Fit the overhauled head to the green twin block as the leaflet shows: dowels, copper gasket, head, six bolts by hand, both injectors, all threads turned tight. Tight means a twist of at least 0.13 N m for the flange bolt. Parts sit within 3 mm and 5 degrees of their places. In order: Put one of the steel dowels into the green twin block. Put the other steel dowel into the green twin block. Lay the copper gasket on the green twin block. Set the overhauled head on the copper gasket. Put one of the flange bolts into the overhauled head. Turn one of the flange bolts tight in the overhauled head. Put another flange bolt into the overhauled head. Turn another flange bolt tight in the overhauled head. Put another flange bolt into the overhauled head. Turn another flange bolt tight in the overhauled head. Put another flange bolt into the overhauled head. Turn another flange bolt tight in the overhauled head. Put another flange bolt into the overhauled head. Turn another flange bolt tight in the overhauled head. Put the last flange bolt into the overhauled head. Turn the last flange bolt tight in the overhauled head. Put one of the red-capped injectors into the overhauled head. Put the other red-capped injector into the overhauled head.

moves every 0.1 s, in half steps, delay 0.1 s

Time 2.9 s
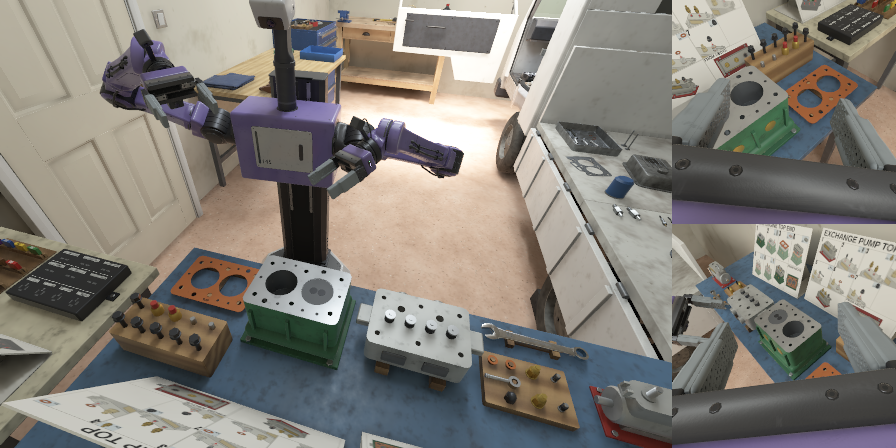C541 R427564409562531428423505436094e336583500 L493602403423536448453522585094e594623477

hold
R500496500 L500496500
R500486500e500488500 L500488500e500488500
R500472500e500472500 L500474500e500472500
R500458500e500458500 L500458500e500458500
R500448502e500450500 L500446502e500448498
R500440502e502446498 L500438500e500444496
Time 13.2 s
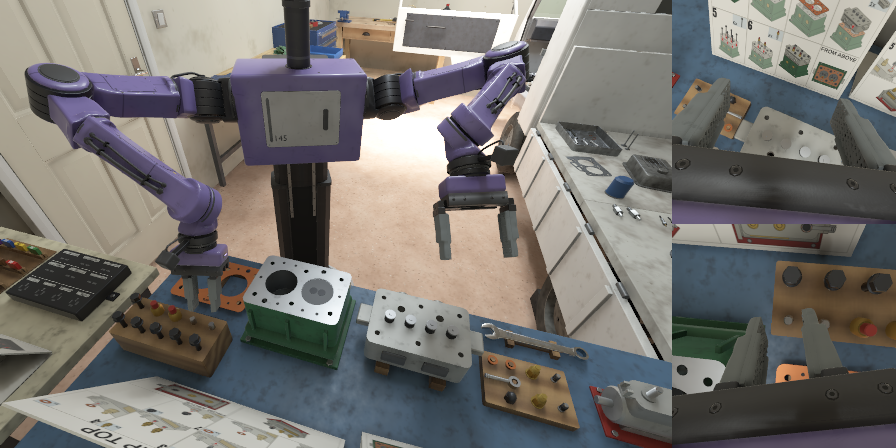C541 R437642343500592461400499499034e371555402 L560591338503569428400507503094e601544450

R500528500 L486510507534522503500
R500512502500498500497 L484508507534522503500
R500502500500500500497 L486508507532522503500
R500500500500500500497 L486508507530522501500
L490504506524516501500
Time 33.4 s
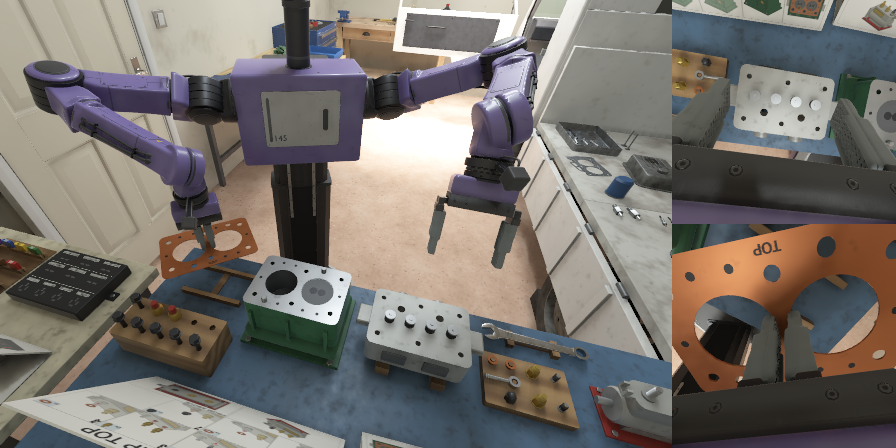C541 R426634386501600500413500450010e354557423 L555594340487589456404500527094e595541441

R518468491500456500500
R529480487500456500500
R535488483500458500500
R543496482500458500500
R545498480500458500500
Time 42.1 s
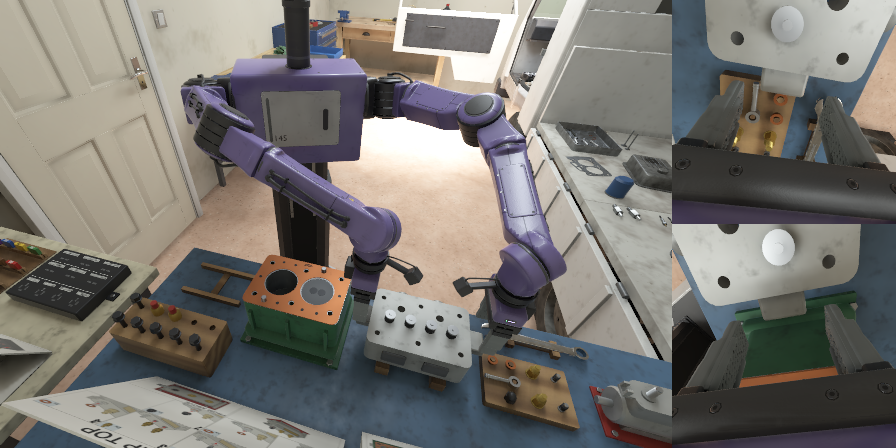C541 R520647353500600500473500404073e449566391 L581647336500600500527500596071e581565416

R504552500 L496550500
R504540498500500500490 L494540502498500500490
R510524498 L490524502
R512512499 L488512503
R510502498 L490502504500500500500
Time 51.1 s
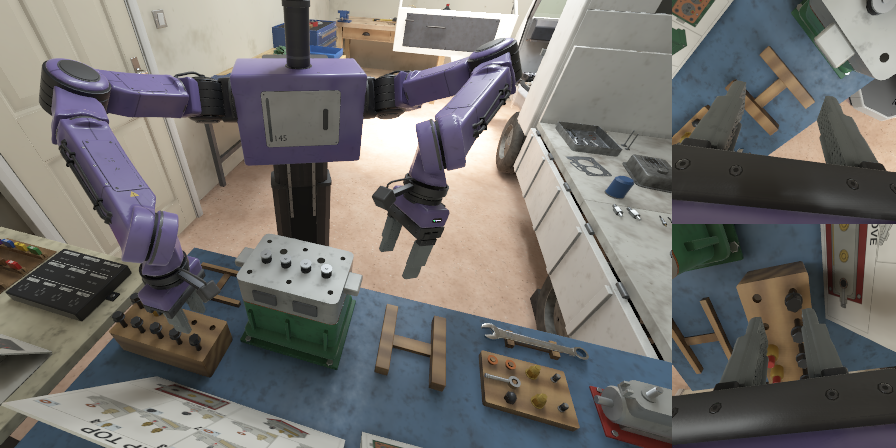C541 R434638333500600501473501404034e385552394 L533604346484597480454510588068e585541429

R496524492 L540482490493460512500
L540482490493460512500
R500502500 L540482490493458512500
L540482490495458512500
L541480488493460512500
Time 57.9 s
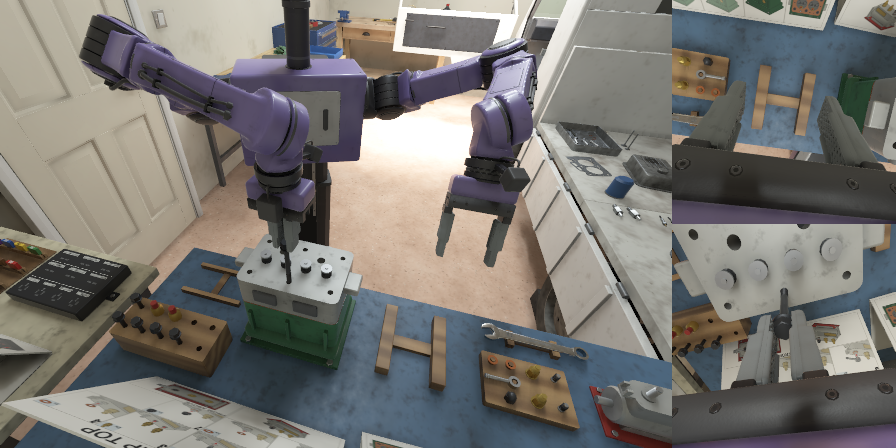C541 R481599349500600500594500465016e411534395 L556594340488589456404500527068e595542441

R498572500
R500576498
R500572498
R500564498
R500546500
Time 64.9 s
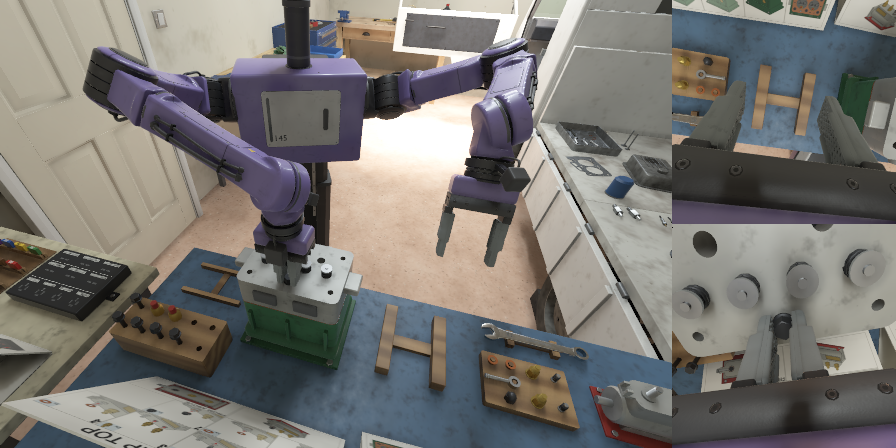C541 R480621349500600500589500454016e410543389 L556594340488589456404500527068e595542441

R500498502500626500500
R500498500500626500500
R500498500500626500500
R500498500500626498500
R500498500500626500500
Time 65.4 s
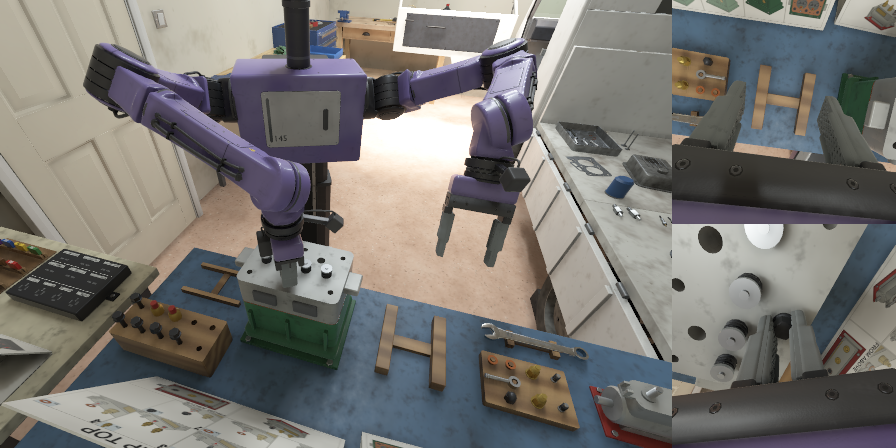C541 R480621349500600500509500400016e411542390 L556594340488589456404500527068e595542441

R500498500500628500500
R500498500500626500500e506490504
R500498500500626500500
R500498500500626500500
R500498500500626500500
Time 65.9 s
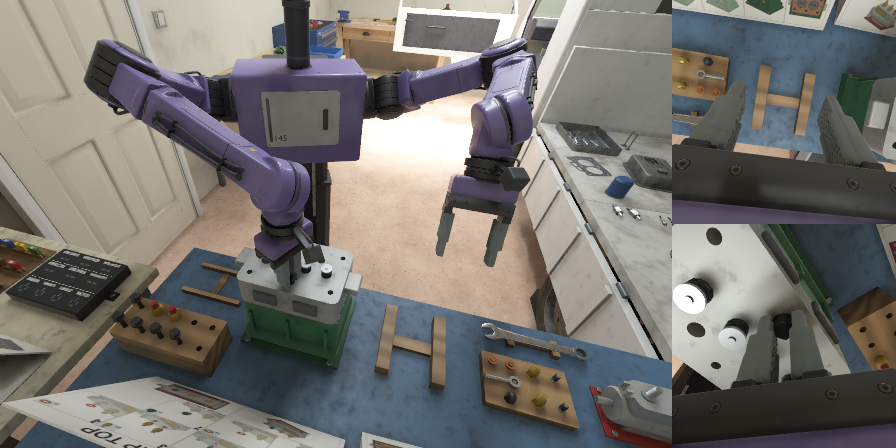C541 R480621349500600500421500439016e412541391 L556594340488589456404500527068e595542441

R500498500500626500500
R500498500500626500500
R500498500500626500500e510486506
R498498500500626500500
R498498500500626500500
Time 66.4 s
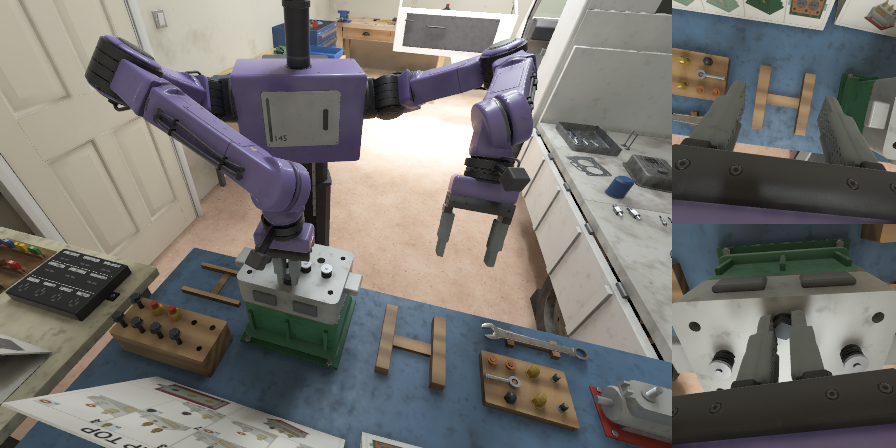C541 R481621349500600500406500534016e413539391 L556594340488589456404500527068e595542441

R498498500500628500500
R498498500500626500500
R498498500500626500500
R498498500500626502500
R498498500500626502500
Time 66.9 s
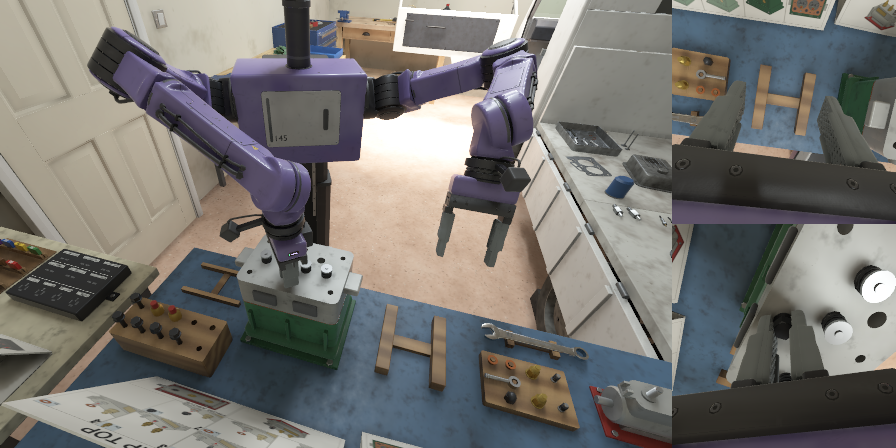C541 R481621349500600500479500598016e415537392 L556594340488589456404500527068e595542441

R498498500500626500500
R498498500500620500500e512486509
R498498500500582500500
R498498500500532500510
R498496500500466500500
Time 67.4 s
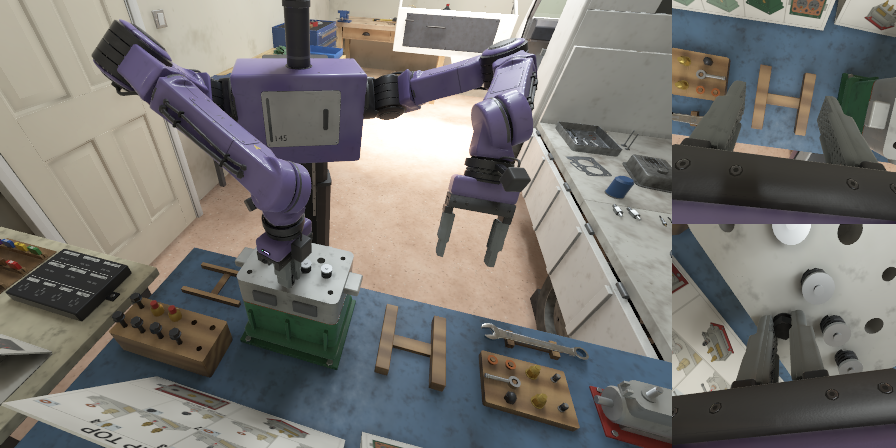C541 R481621349500600500560500580017e417535394 L556594340488589456404500527068e595542441

R498498502500414500500
R500500502500382500500
R500500502500374500500
R500500500500374502500
R500500500500374502500
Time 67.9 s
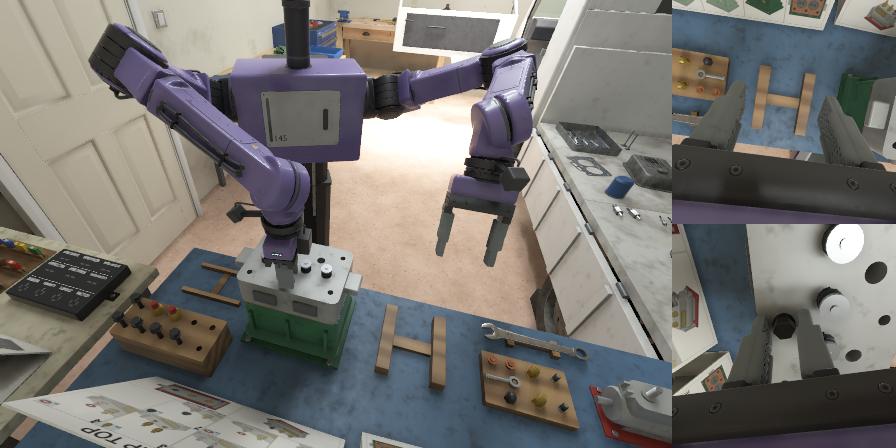C541 R480621349500600500501500600026e415536393 L556594340488589456404500527068e595542441

R500500500500374500500
R500500500500374500500
R500500500500374500500e496504498
R500500500500374500500
R500500500500374500500
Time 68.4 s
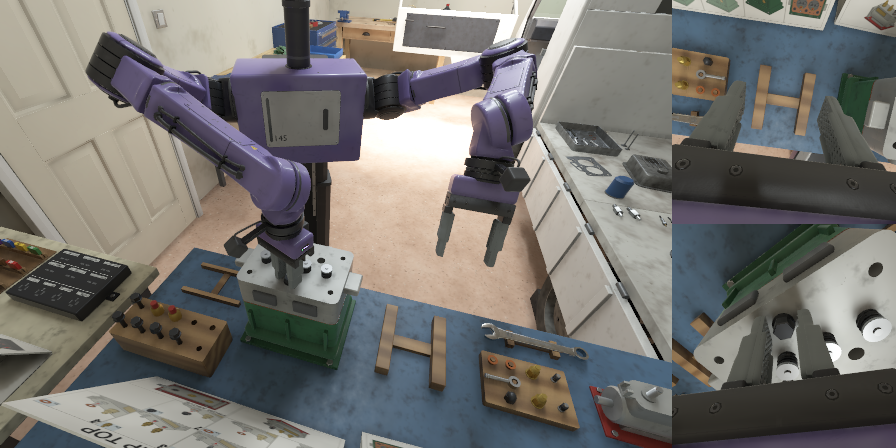C541 R480621349500600500416500554026e413539391 L556594340488589456404500527068e595542441

R500500500500374500500
R500500500500374500500
R500500500500374500500
R500500500500374500500
R500500502500374500500
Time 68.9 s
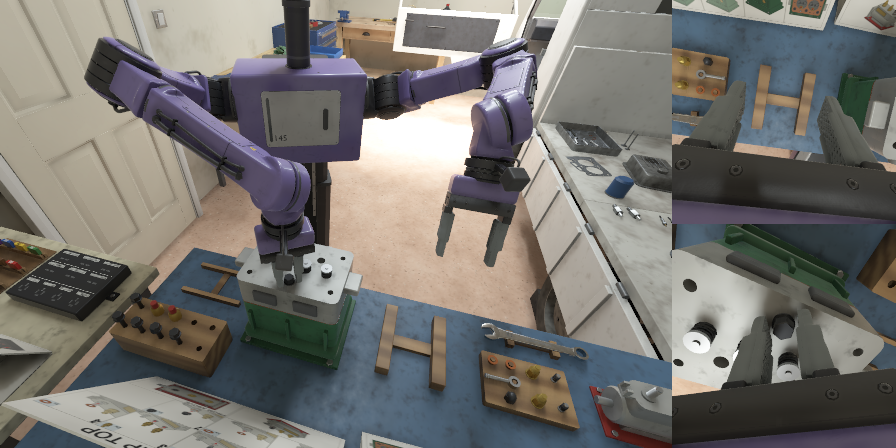C541 R480621349500600500414500449026e412541390 L556594340488589456404500527068e595542441

R500500500500374500500
R500500500500374500500
R500500500500374500500
R500500500500374500500e500500500
R500500502500374500500
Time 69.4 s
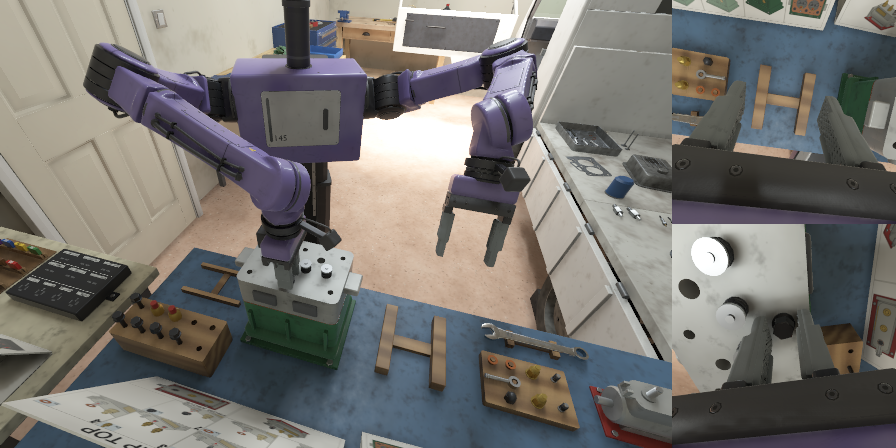C541 R480621349500600500497500400026e411542390 L556594340488589456404500527068e595542441

R500498502500374500500
R500500500500374500500
R500500500500374500500
R500500500502374500500
R500498500500382500500
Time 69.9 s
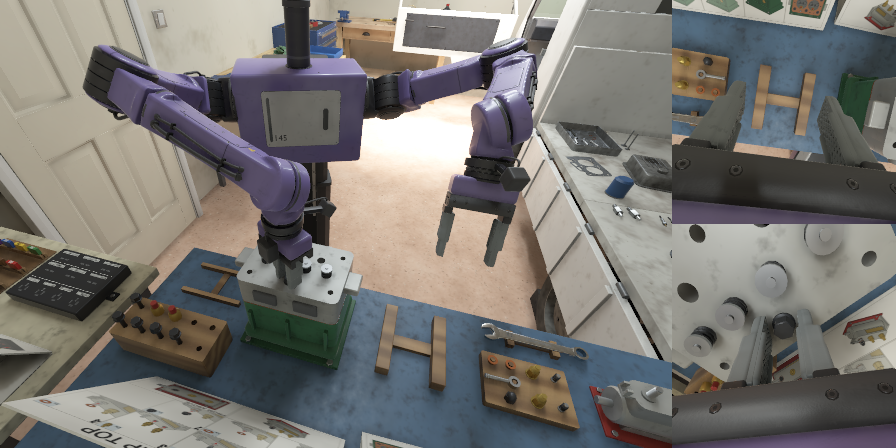C541 R480621349500600500583500444026e410543389 L556594340488589456404500527068e595542441

R500500500500420500500
R500500500500462500500
hold
hold
hold
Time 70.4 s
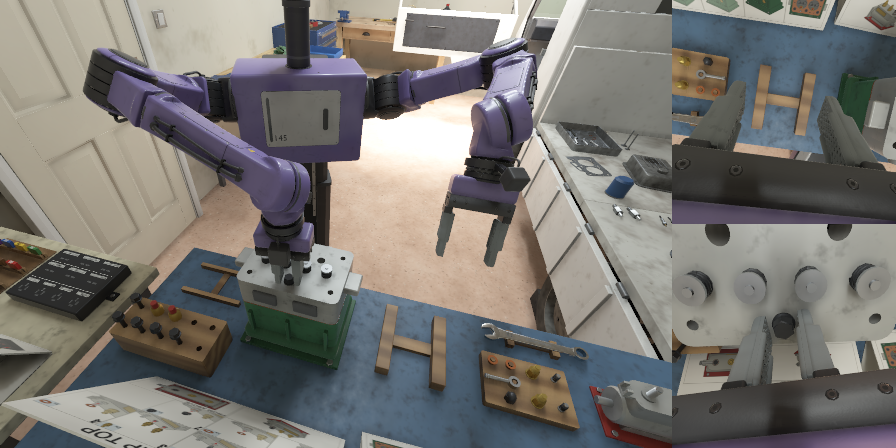C541 R481621349500600500599500487026e410544389 L556594340488589456404500527068e595542441

R498500500500544500474
R498502500500590500500
R500502500500620500500e504494502
R500502500500626500500
R500502500500626500500
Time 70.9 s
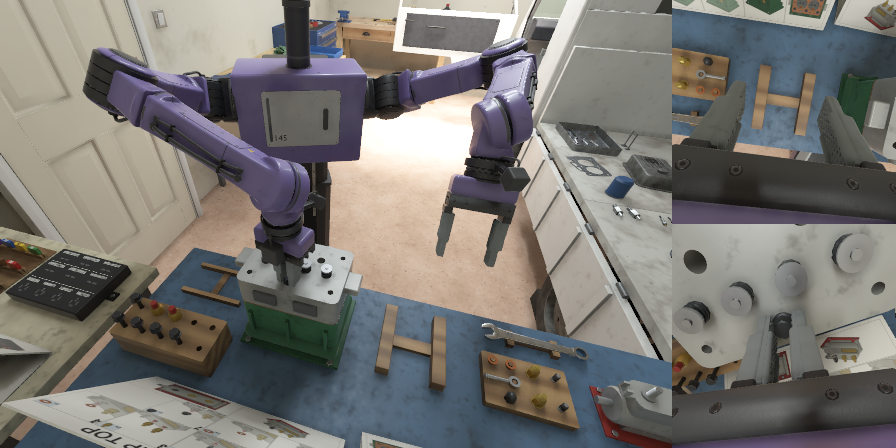C541 R480621349500600500578500437016e410543389 L556594340488589456404500527068e595542441

R500502500500626500500
R500502500500626500500
R500502500500626500500
R500502500500626500500
R500502500500626500500e508490504
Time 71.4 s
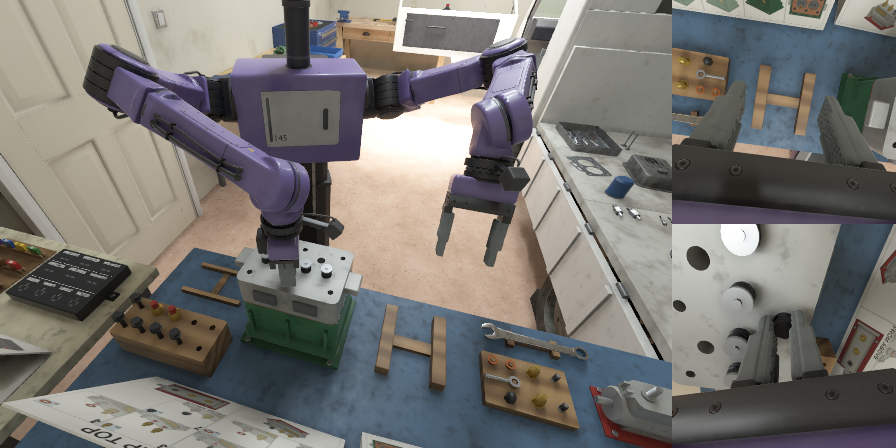C541 R480621349501600500489500401016e411542390 L556594340488589456404500527068e595542441

R500500500500626500500
R500500500500626500500
R500500500500626500500
R500500500500626500500
R500500500500626500500
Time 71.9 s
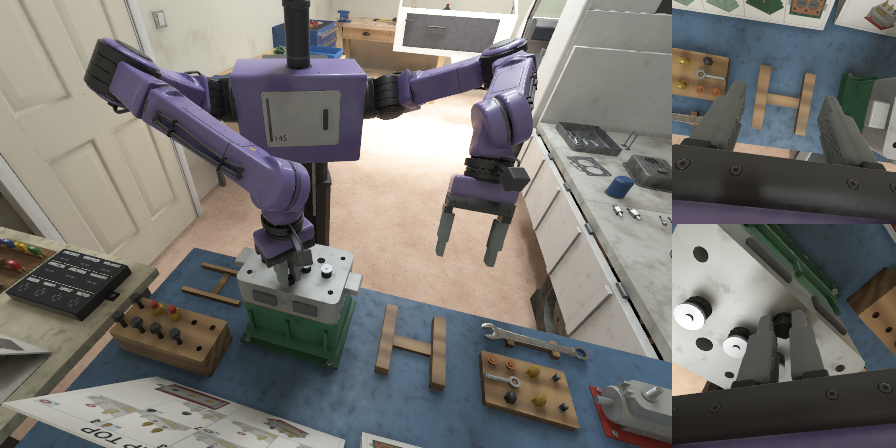C541 R480621349500600499410500456016e412540391 L556594340488589456404500527068e595542441

R500500500500626500500
R500500500500626500500
R500500500500626500500e508490504
R498500500500626500500
R498500500500626500500
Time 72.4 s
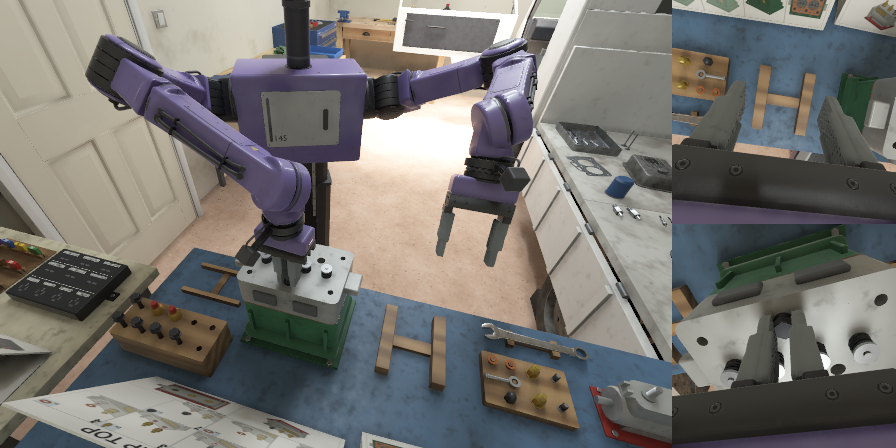C541 R480621349500600499415500552016e413539391 L556594340488589456404500527068e595542441

R498500500500626500500
R498500500500628500500e510488506
R498500500500628500500
R498500500500626500500
R498500500500626500500
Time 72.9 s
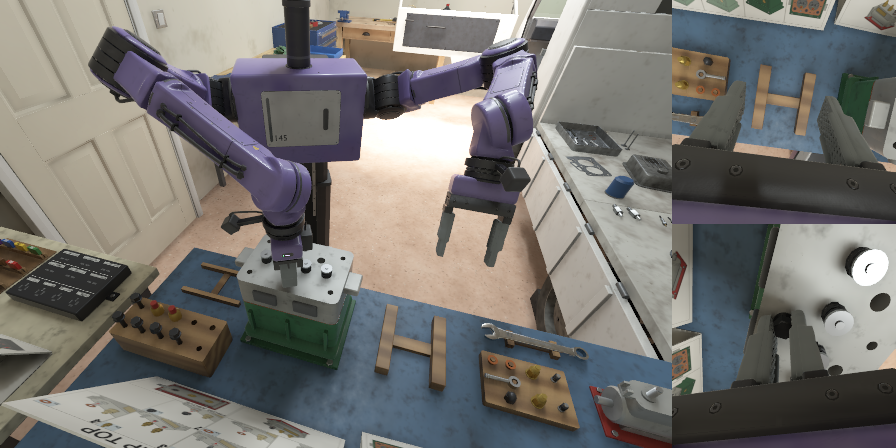C541 R481621349500600500499500600016e415537392 L556594340488589456404500527068e595542441

R498500500500618500500
R498500500500582500500
R498500500500532500510
R498500500500466500500
R498500500500414500500
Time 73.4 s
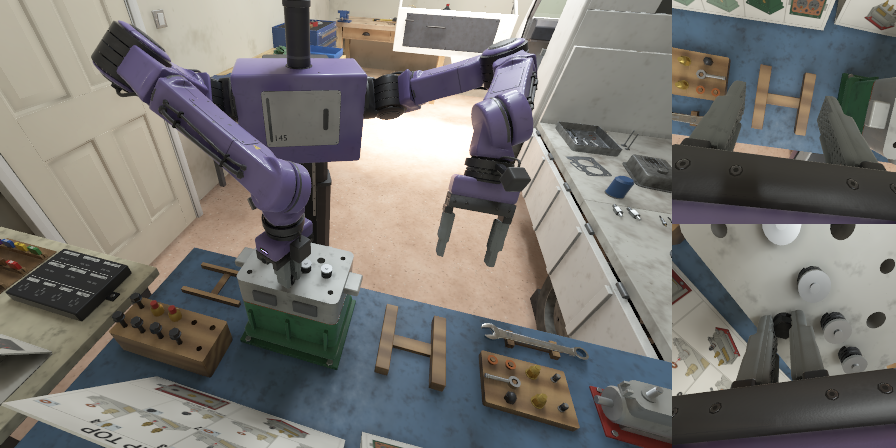C541 R480621349500600500559500581026e416536393 L556594340488589456404500527068e595542441

R500500500500382500500
R500500500500374500500
R502500502500374500500e496506498
R500498500500374500500
R500498500500374500500
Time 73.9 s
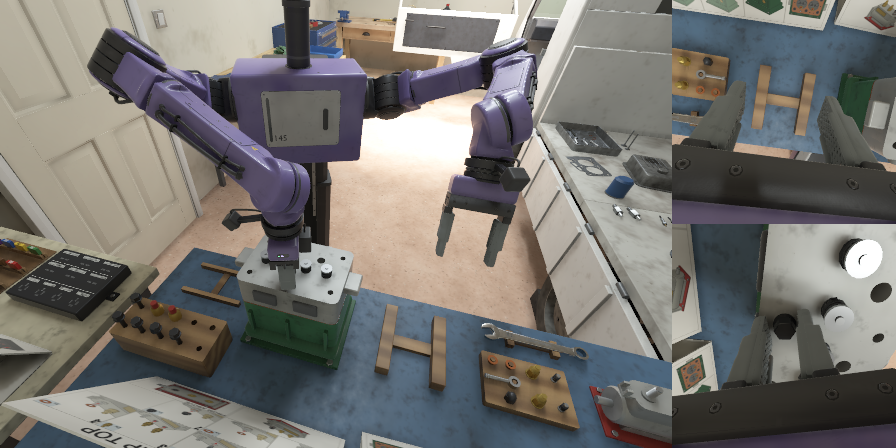C541 R480621349500600500471500596026e414538392 L556594340488589456404500527068e595542441

R500498500500374500500
R500500500500374500500
R500502500500374500500
R500500500500374500500
R500500500500374500500
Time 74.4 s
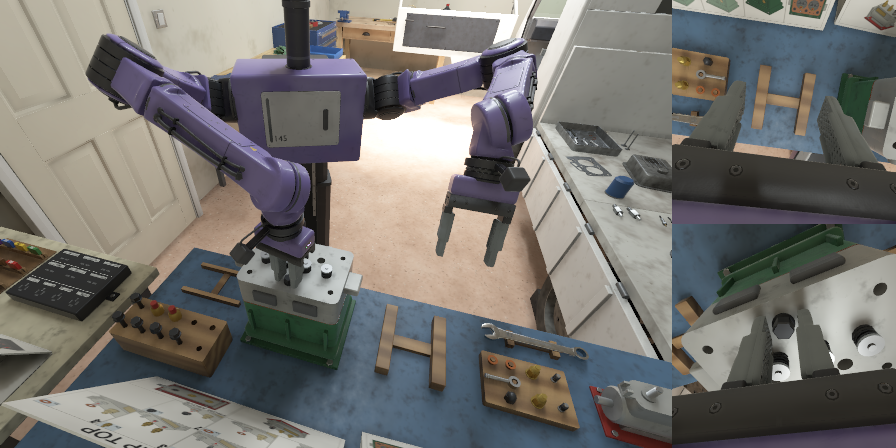C541 R480621349500600500407500536026e413540391 L556594340488589456404500527068e595542441

R500500500500374500500
R500500500500374500500e496502498
R500500500500374500500
R500500500500374500500
R500500502500374500500
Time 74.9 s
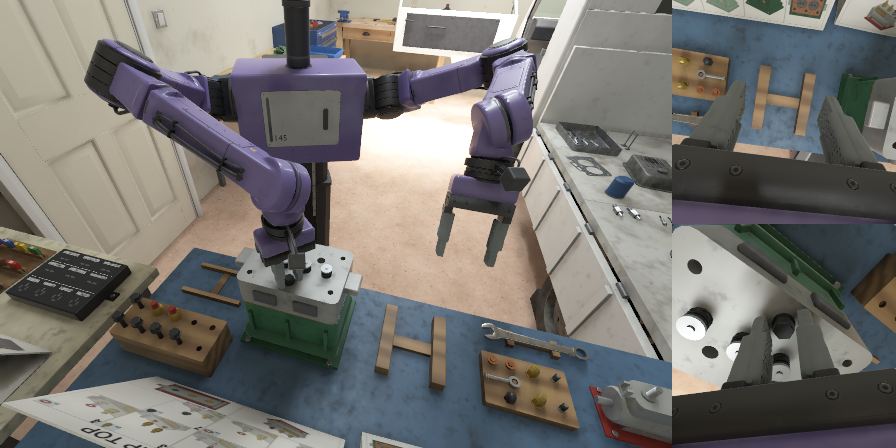C541 R480621349500600500426500433026e412541390 L556594340488589456404500527068e595542441

R500500500500374498500
R500500500500374498500
R500500500500374500500
R500500502500374500500
R500500502500374500500
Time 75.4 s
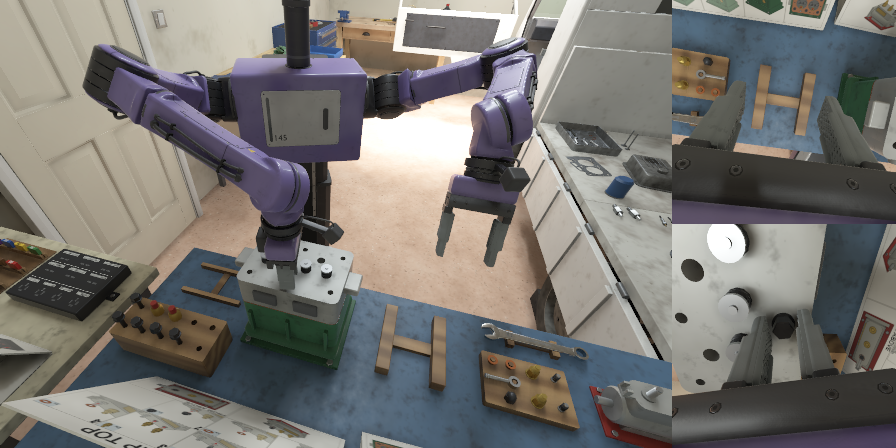C541 R480621349500600500517500401026e410543389 L556594340488589456404500527068e595542441

R500500500500374500500
R500498500500374500500
R500498500500374500500e504496502
R500500500500382500500
R500500500500418500500
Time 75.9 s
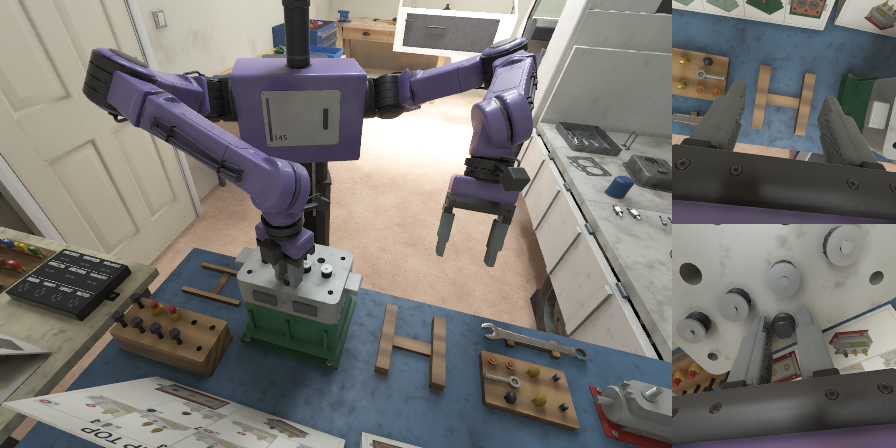C541 R480621349500600500592500462026e410543389 L556594340488589456404500527068e595542441

hold
hold
hold
R500502500500544500474
R500502500500586500500
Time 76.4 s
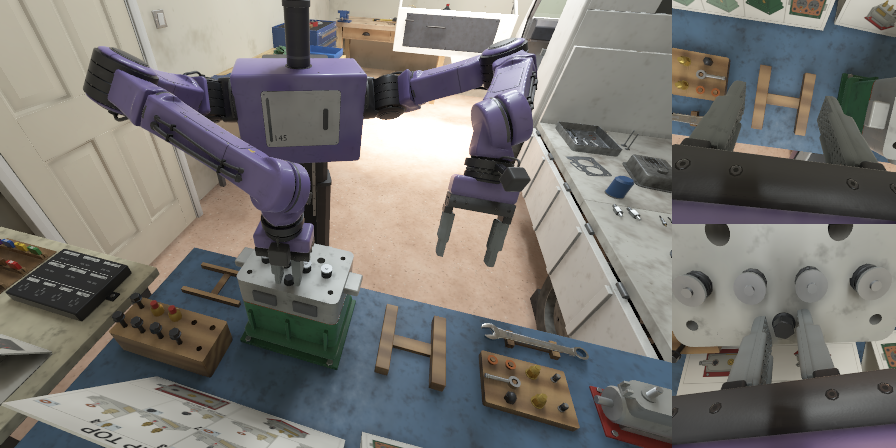C541 R480621349500600500599500486026e410543389 L556594340488589456404500527068e595542441

R500502500500616500500
R500502500500622500500
R500502500500622500500
R500502500500622500500
R500502500500622500500
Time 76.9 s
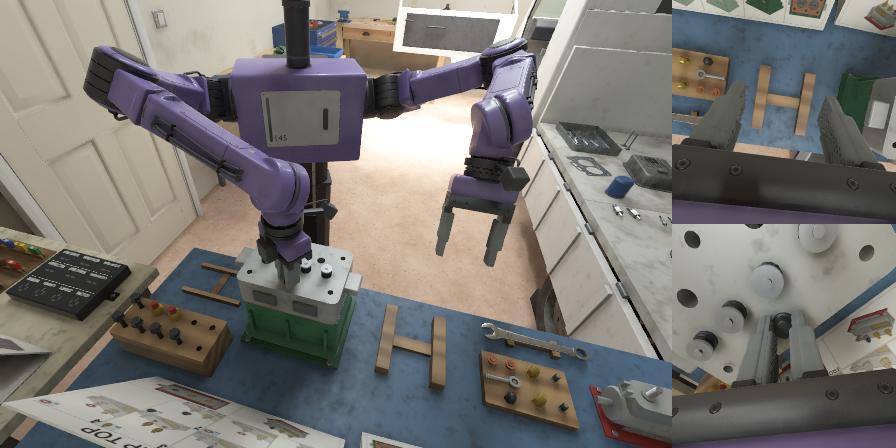C541 R480621349500600500550500413016e410543389 L556594340488589456404500527068e595542441

R500502500500622500500
R500502500500622500500e506490504
R500502500500622500500
R500502500500624500500
R500500500500624500500
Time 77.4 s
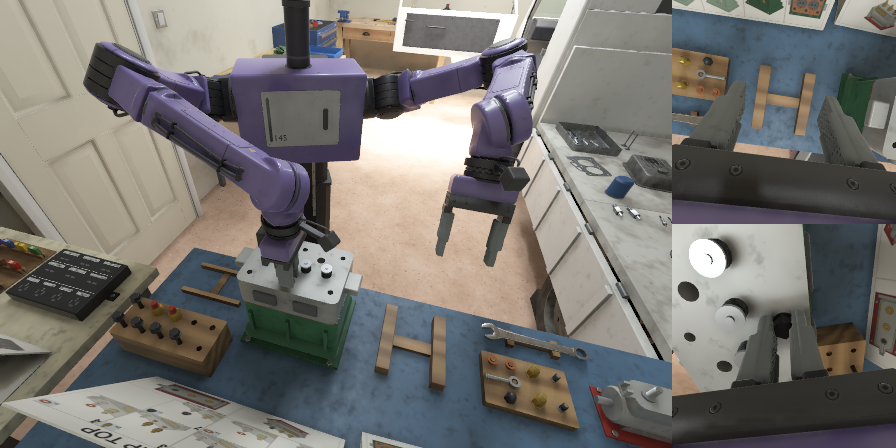C541 R480621349500600500456500410016e411541390 L556594340488589456404500527068e595542441

R500500500500622500500
R500500500500622500500
R500500500500622500500
R500500500500622500500
R500500500500622500500
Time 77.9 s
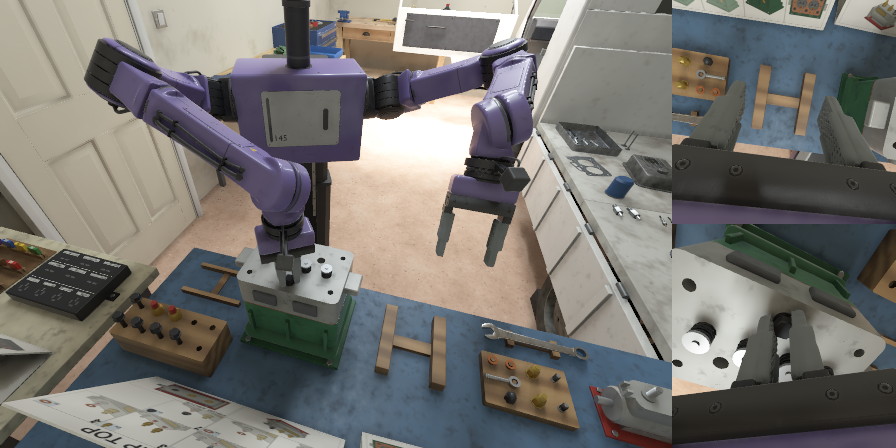C541 R480621349500600499401500486016e412540391 L556594340488589456404500527068e595542441

R500500500500622500500e508490504
R500500500500622500500
R498500500500616500500
R498500500500580500500
R498500500500540500500
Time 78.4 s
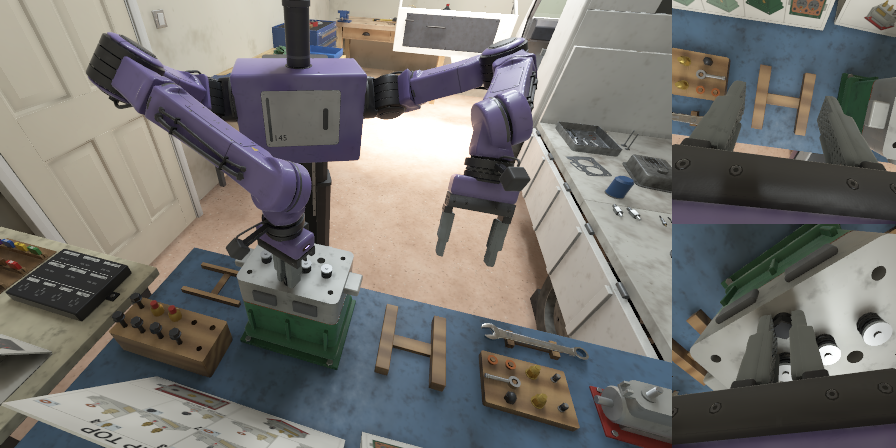C541 R480621349500600499430500571018e413539391 L556594340488589456404500527068e595542441

hold
hold
hold
R500500500500502500510
hold
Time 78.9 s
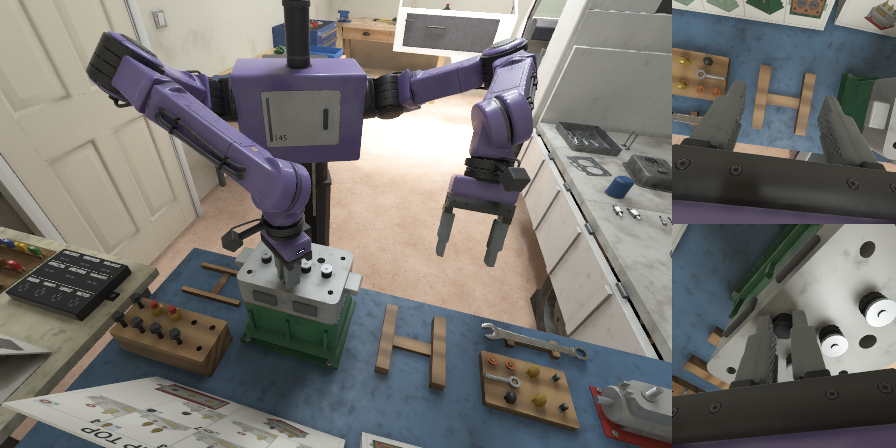C541 R480621349500600500437500578023e413539391 L556594340488589456404500527068e595542441

hold
hold
R500496500500498500500
R500492500500492500500
R500480500500484500500
R500470500500472500500
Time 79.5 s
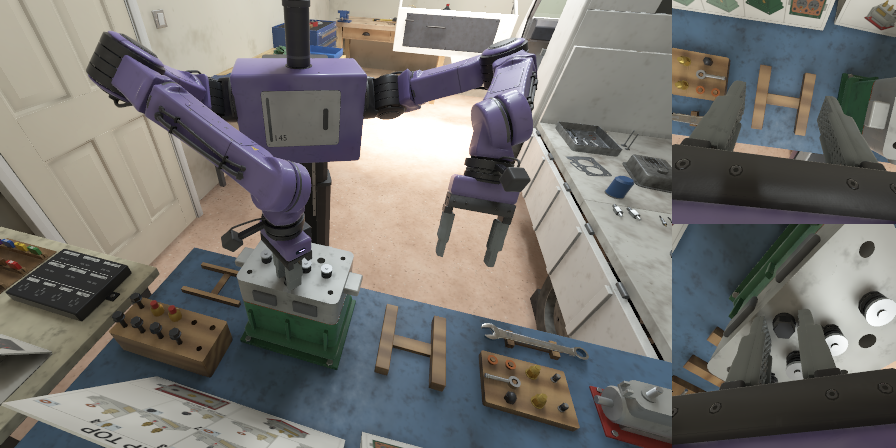C541 R480621349500600500435500576028e413538392 L556594340488589456404500527068e595542441

R500460500500464500500
R498454500500458500500
R492456500500456500500
R482464497500456500500
R468476493500456500500
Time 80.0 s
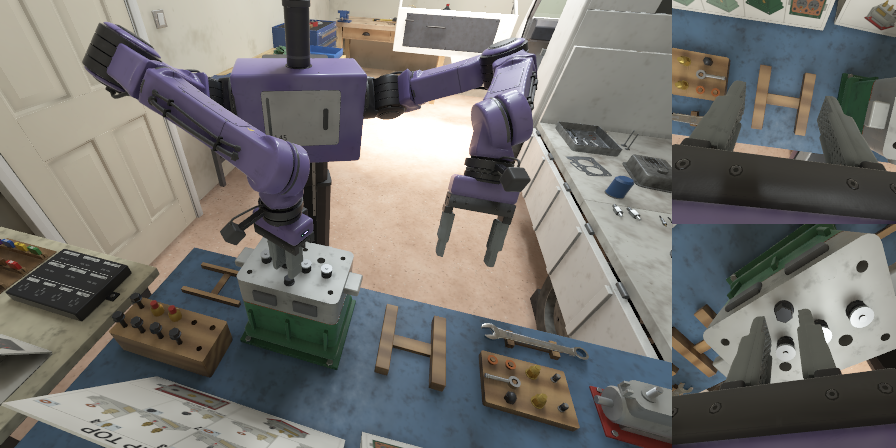C541 R480612349500600499415500553028e411535394 L556594340488589456404500527068e595542441

R452486488500456500500
R441494485500456500503
R435498483500456500500
R433500483500456500500
R435500483500456502500
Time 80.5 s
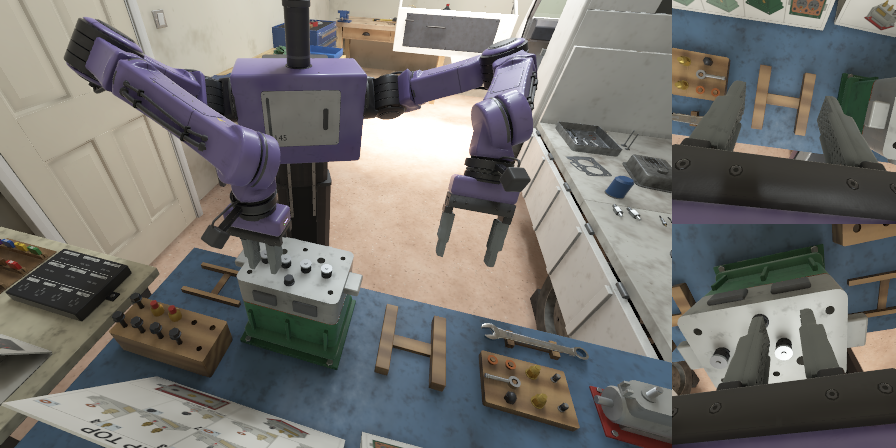C541 R468609346501600499402501520031e401535396 L556594340488589456404500527068e595542441

R435500483500456502500
R435500483502456502500
R433500483502456500503
R433500483500456500500
R435504483500456500500
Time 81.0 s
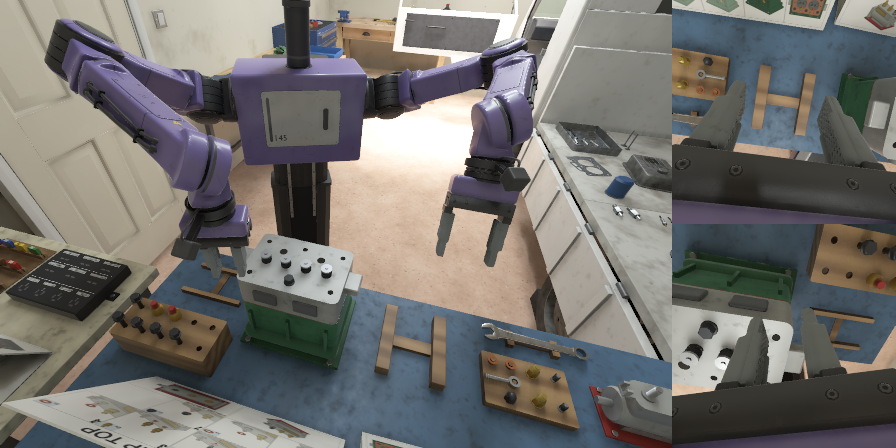C541 R452609342500600500401500485034e391536398 L556594340488589456404500527068e596542441

R439508485500456500500
R443514486500456500500
R448522488500456500500
R452528488500456502500
R456536488500456502500
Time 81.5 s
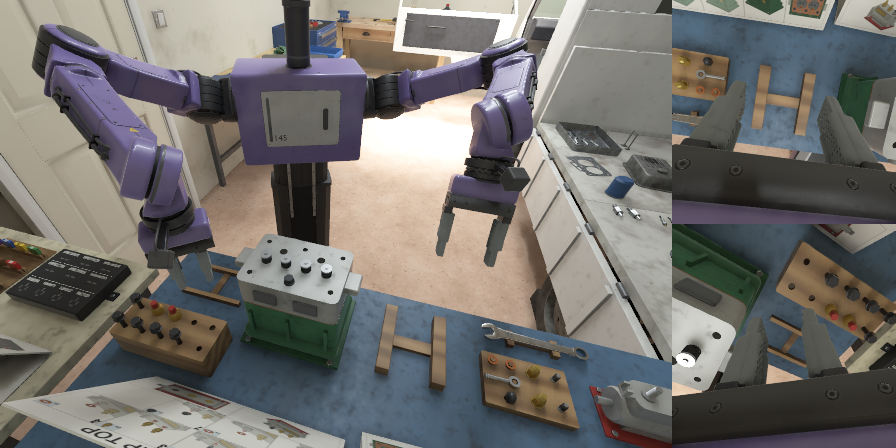C541 R439612339501600500413501451034e384539400 L556594340488589456404500527068e595542441

R460542488500456500500
R464550490500456500500
R466556493500458500500
R468560493498458500500
R472562493498456500500
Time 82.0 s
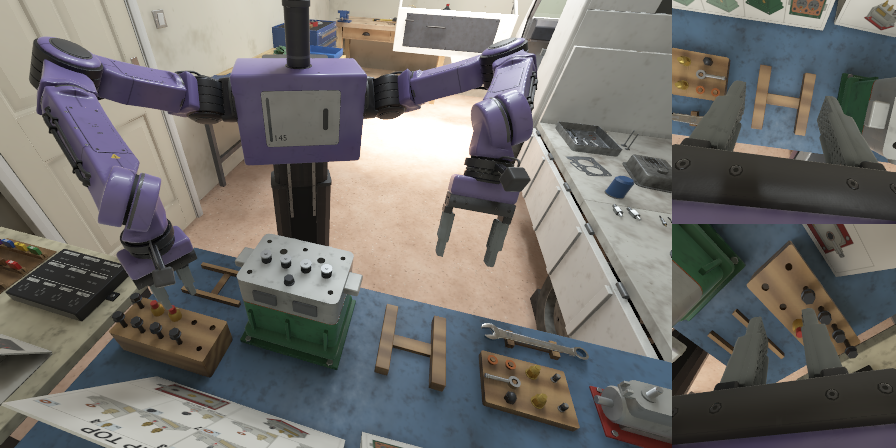C541 R430623336500600500435500424034e380545400 L556594340488589456404500527068e595542441

R472560493500456500500
R472560495500456500500
R472558493500458500500
R478550495500464500500
R484536497500474500500
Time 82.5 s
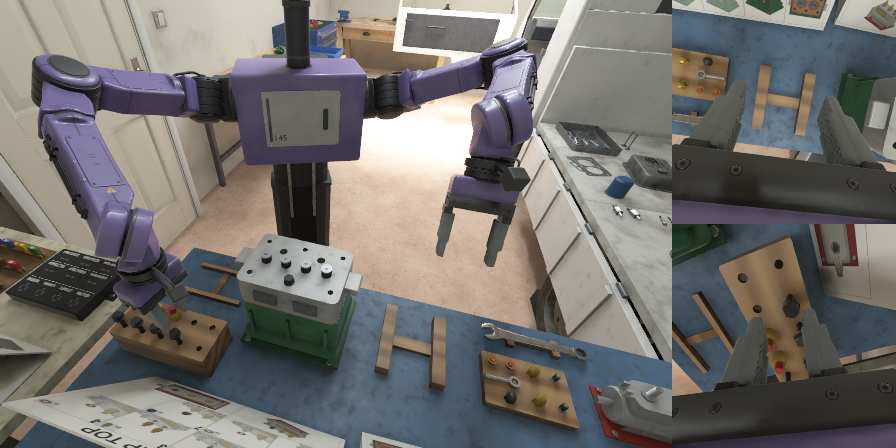C541 R424636335500600500462500408034e378550398 L556594340488589456404500527068e595542441

R490520498498486500500
R494508498498494500500
hold
hold
hold
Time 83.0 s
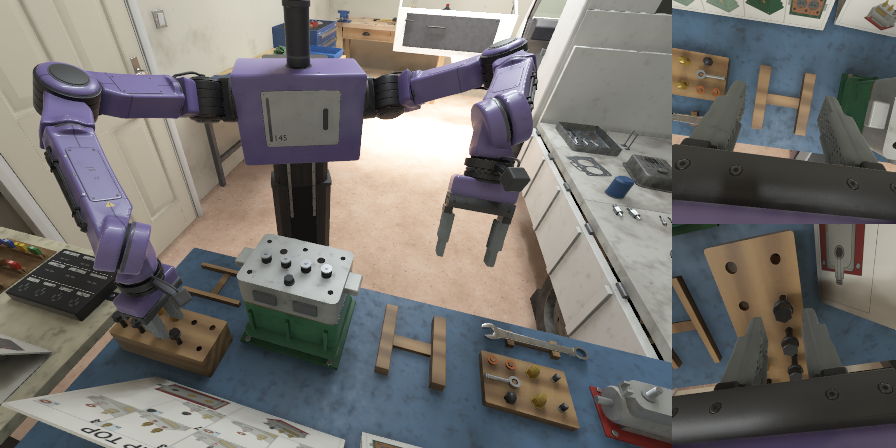C541 R422641334500600500474500404034e378552398 L556594340488589456404500527068e595542441

R502506500
R502514502
R502528502
R500536502502502500500
R500534500
R500526500
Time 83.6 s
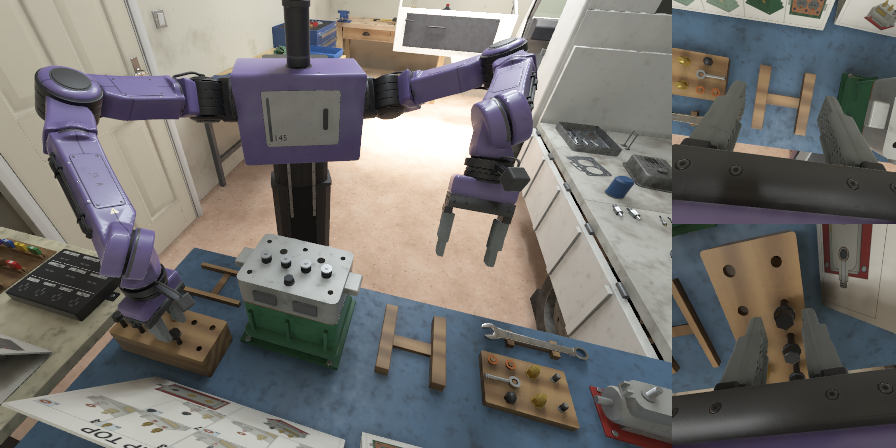C541 R422646335500600500473500404034e379555396 L556594340488589456404500527068e595542441

hold
hold
hold
R500500500500500500466
hold
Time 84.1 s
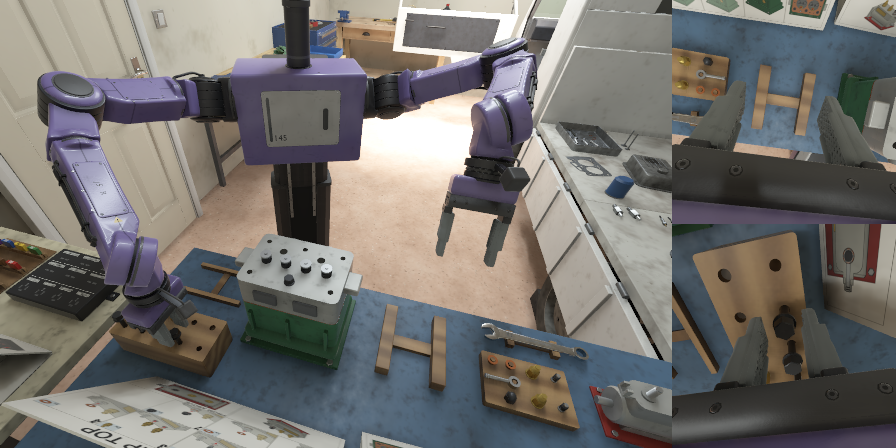C541 R422648335500600500473501404034e379556396 L556594340488589456404500527068e595542441

hold
hold
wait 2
R500488500500494500500
R500472500500488500500
R500444500500478500500
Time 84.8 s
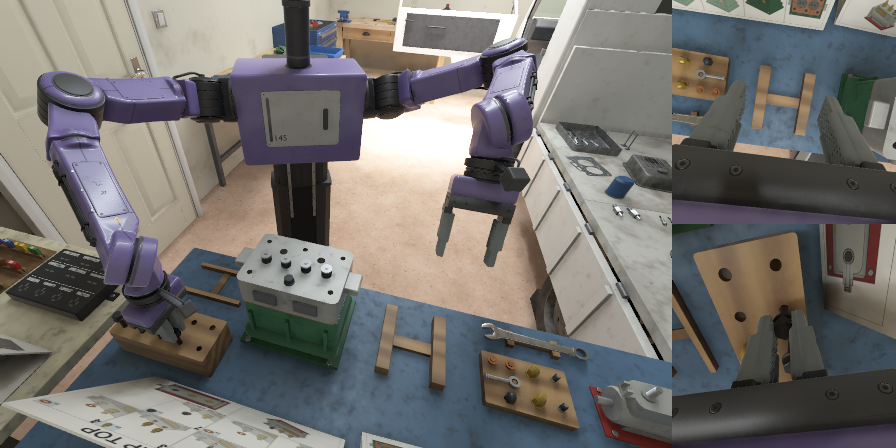C541 R422647334500600501476501403016e379555396 L556594340488589456404500527068e595542441

R500422502500468500500e495460518
R500404502500460500500
R500396502500456500500
R504392502500456500500
R506392502500456500500
